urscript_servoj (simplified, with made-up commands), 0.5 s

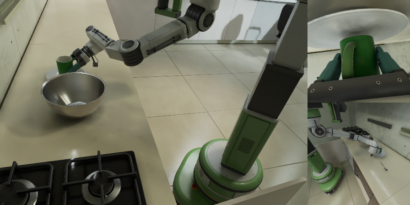R joints -61 67 90 86 -7 -90 -91, 908 315 466, 37 78 -50, -91 42 0, 79. Torso joints 482. Camera 48 1075 1083, 32 -74 -60, -88 -46 10
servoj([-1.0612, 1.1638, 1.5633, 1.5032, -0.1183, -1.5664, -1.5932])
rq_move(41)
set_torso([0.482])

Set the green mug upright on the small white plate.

servoj([-1.0550, 1.1443, 1.5682, 1.4792, -0.0980, -1.5468, -1.6013])
rq_move(67)
